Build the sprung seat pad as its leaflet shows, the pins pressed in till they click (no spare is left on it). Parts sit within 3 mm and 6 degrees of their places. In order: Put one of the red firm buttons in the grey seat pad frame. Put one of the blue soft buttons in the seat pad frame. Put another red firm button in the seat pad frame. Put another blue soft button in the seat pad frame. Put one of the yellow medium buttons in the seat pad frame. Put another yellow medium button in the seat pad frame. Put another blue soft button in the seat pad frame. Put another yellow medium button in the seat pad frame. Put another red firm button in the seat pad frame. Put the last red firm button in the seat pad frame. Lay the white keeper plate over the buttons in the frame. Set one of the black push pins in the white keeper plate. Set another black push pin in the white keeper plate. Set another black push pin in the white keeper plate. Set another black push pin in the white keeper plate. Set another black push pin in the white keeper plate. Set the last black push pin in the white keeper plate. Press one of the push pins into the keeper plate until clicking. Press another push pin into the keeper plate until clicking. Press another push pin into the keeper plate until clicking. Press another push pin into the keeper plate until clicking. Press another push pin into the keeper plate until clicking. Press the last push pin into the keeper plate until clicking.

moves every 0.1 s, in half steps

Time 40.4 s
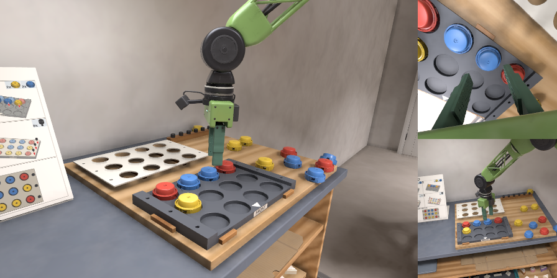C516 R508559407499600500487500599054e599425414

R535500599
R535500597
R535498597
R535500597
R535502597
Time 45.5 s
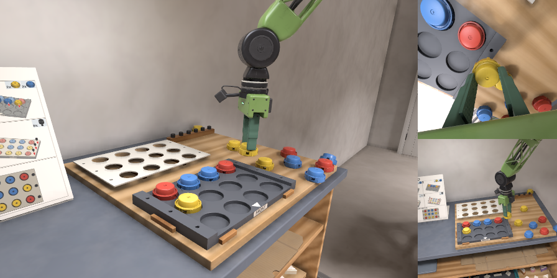C516 R529557420500600500487500599036e607409422

R490524418
R494540438
R495542467
R497534490
R500526500
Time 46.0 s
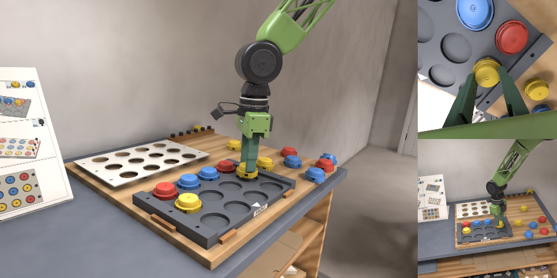C516 R527565407500600500487500599036e603416413

R500524500
hold
hold
hold
R500502500
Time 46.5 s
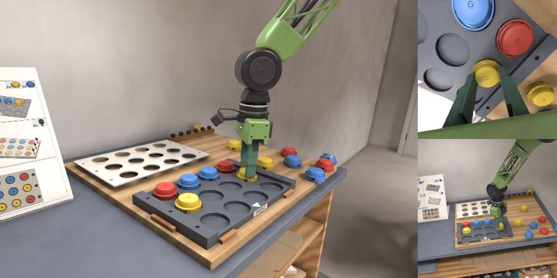C516 R527568407500600500487500599036e603418413

R500502500500500500511
hold
hold
hold
R500496500
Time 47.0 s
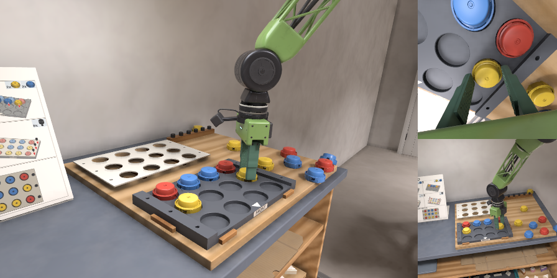C516 R527569407500600500487500599048e602418413

R500482500
R507464505500500500506
R531456527
R558460549
R575476566
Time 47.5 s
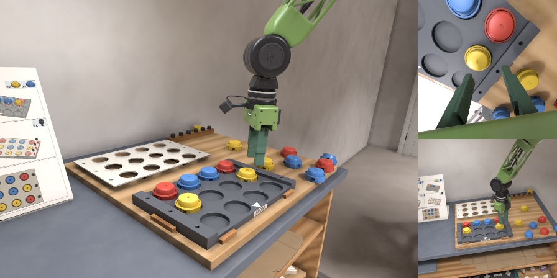C516 R534560412500600500487500599048e607408417

R581492569
R584500570
R585500572
R585504572
R577512565
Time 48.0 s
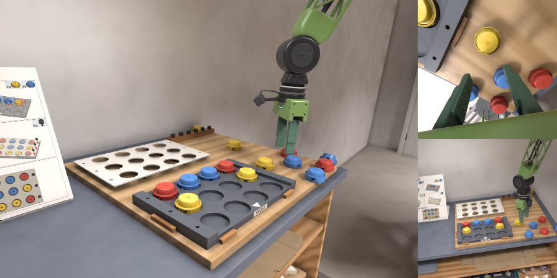C516 R556560432499600500487500599054e614396430

R554522545
R527530522
R509522509
hold
hold
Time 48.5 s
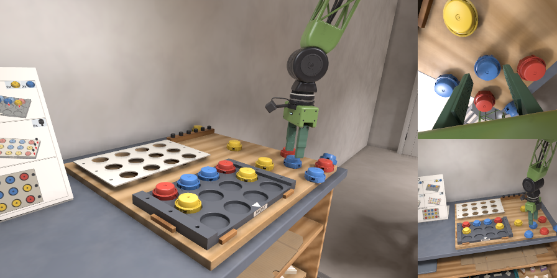C516 R564564438500600500487500599054e614397435

hold
hold
hold
R500510500
R500522500
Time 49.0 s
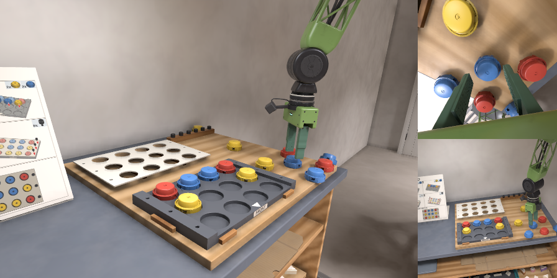C516 R564566438500600500487500599054e613398435

R499524498
R499520498
hold
hold
R501500502500500500473
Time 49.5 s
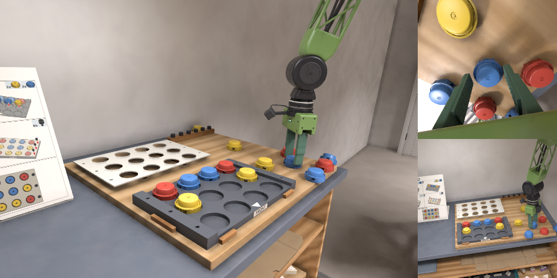C516 R564569438500600500487500599054e611401435

hold
hold
hold
hold
hold
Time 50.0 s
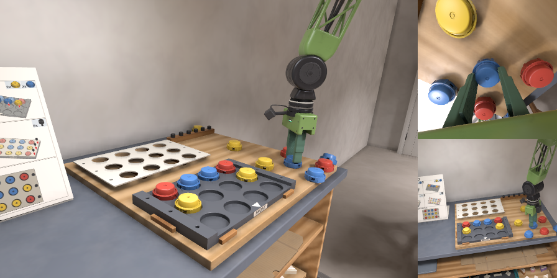C516 R564569438500600500487500599036e611401435

R500496500
R500480500
R498462496
R481446480
R459442462
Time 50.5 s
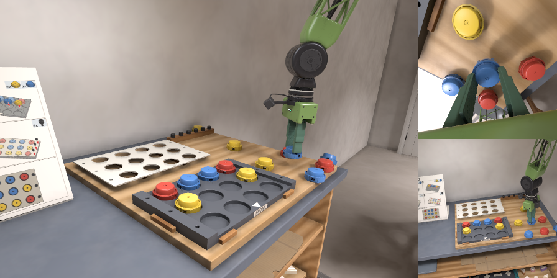C516 R561560435500600500487500599036e615396434

R438462443
R424486433
R419500426
R418500425
R418500425
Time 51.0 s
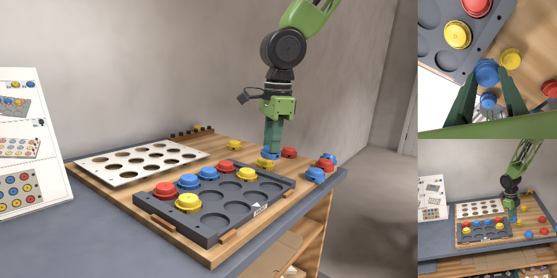C516 R540557416501600500487500599036e611401421

R418502425
R419502426
R420504428
R426518432
R438534443
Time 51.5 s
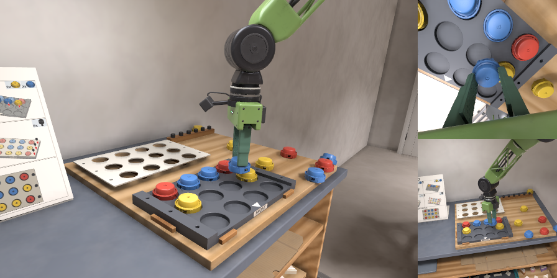C516 R519559397501600500487500599036e604416408

R464542469
R488542490
R500532500
R501524502
R501514502
